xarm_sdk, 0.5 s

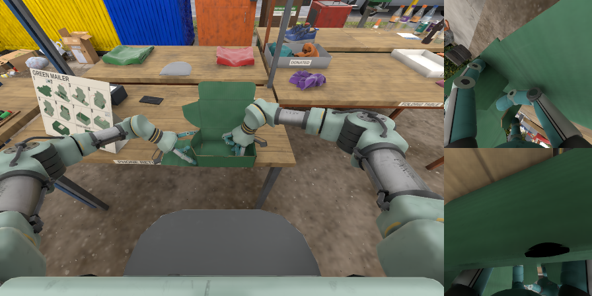R 569 -54 813, 12 29 -95, -64 75 15, 13, tips 0 5 143, 16 10 108, -17 9 108. L 554 148 804, 4 -70 -71, 9 71 -70, 116, tips 0 -27 111, 59 -37 151, -85 -56 136. Base. Head 0 50. Camera 103 0 1379, 64 0 -77, 0 -100 0
right.set_servo_cartesian([568.6, -53.7, 813.5, 170.9, 16.1, -142.1])
right.set_gripper_position(77)
right.move_thumb(0.0, 5.5, 143.2)
right.move_index(16.1, 9.6, 108.0)
right.move_middle(-16.5, 9.4, 108.1)
left.set_servo_cartesian([554.2, 148.2, 803.9, -135.7, 5.3, 178.2])
left.set_gripper_position(693)
left.move_thumb(0.0, -27.0, 111.0)
left.move_index(59.0, -36.9, 151.1)
left.move_middle(-84.5, -55.8, 136.4)
base.move(0.0, 0.0, 0.0)
head.move(0.1, 49.9)

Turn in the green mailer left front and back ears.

right.set_servo_cartesian([564.7, -51.2, 804.9, 170.8, 15.6, -142.0])
right.set_gripper_position(69)
right.move_thumb(0.0, -3.3, 148.0)
right.move_index(16.2, 9.8, 108.0)
right.move_middle(-16.7, 9.2, 107.9)
left.set_servo_cartesian([561.3, 238.3, 839.2, -141.0, 9.5, 171.0])
left.set_gripper_position(664)
left.move_thumb(0.0, -26.8, 111.2)
left.move_index(52.4, -34.1, 152.2)
left.move_middle(-82.8, -57.8, 136.2)
base.move(0.0, 0.1, 0.0)
